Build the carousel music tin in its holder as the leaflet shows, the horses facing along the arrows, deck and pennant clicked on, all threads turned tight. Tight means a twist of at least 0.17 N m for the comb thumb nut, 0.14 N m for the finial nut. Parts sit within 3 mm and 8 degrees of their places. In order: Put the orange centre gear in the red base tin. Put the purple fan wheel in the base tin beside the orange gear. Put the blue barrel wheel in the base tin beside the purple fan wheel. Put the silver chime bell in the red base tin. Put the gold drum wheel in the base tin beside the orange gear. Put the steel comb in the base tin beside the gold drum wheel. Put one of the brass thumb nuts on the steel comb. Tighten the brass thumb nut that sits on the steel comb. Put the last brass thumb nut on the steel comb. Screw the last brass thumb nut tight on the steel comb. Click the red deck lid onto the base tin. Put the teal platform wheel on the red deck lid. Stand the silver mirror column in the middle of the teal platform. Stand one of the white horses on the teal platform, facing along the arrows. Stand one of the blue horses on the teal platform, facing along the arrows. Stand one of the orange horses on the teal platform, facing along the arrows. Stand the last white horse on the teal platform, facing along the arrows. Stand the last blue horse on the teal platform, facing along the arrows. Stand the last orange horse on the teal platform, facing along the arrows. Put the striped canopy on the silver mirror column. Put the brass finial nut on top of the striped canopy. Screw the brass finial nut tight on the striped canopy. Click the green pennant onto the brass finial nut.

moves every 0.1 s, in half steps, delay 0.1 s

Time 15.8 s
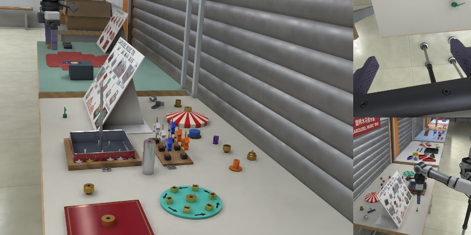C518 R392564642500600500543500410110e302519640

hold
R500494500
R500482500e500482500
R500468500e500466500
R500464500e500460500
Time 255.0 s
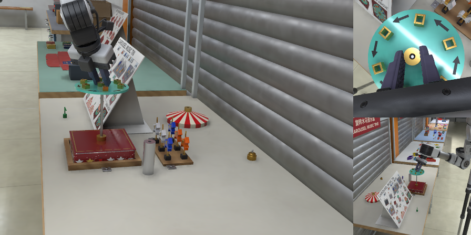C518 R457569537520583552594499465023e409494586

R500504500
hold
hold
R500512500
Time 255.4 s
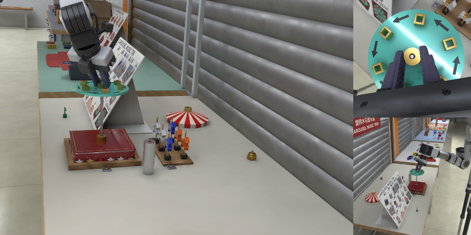C518 R457570537521582553594499465023e410494585

R500528500
R500552500e519534499
R500570500
R500582500
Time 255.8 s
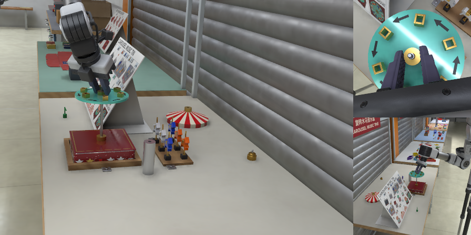C518 R457577537520582554594499465023e412497585

R500584500
R500584500
R500582500
R500574500
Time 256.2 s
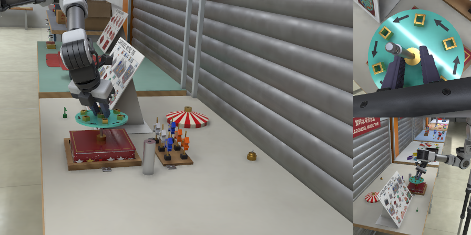C518 R457594537521582554594499465023e417507584

R500560500
R500538500
R500518500
R500506500
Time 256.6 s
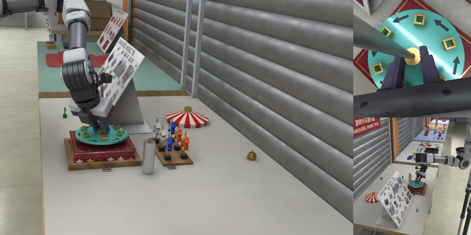C518 R457605537521582554594499465023e421515583

hold
hold
R500502500500500500510
hold
hold
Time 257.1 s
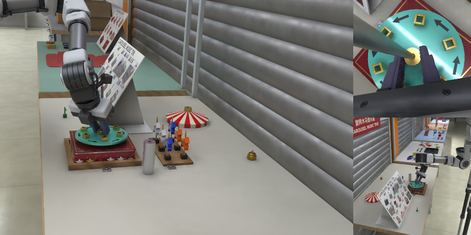C518 R457605537521582554594499465024e421515583

hold
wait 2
R499494496
R498486487
R498470470498498501500
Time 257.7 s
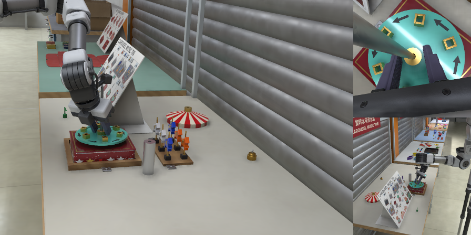C518 R457605537521582554594499465033e421515582

R503458453498498501516e516494482
R521456433495498503500
R538462419493498502500
R559474417491498502500
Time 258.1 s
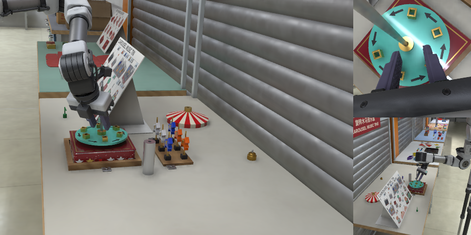C518 R458598528519583552594500466033e424514578

R573486421493500502500
R587498429493502502500
R593508437
R595514451
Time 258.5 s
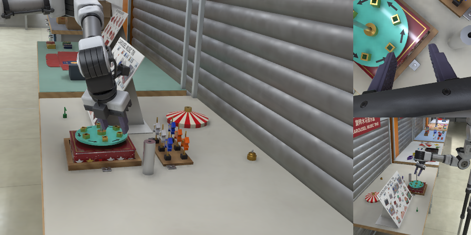C518 R472594512517586548594500467049e433515566

R590520462
R571520479
R549516489
R523508498
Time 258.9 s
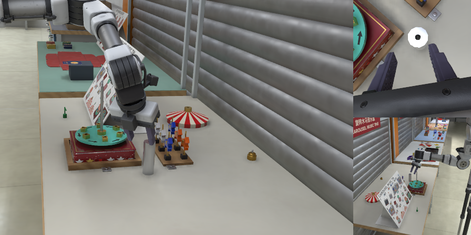C518 R489598504517586548594500467049e439520553

R508504500
R501500502498502499500
hold
hold
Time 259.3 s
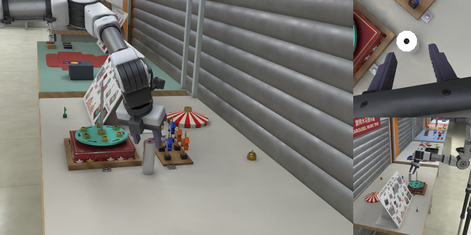C518 R492599503517586547594500466049e440521552

R499508504
R500518508
R499532516
R502540521
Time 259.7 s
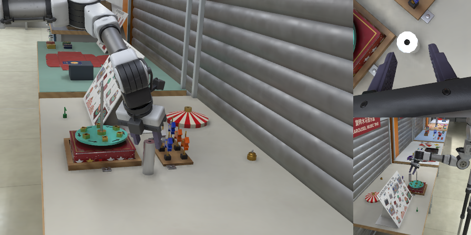C518 R492601504517587547594500466049e439521553

R504542522
R505534518
R504522514
R502512507
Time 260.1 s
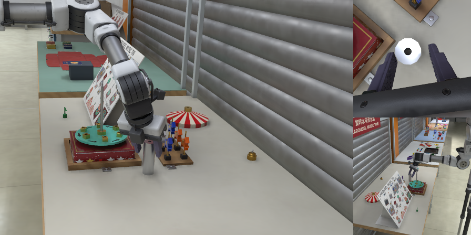C518 R492608508517587547594500466049e439525555

R501506502
hold
hold
R500500500500500500460
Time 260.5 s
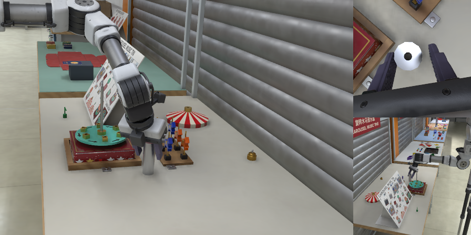C518 R493610509517587547594500466049e439526555

R500500500500500500460
R500500500500500500460
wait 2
R500500500500500500466
hold
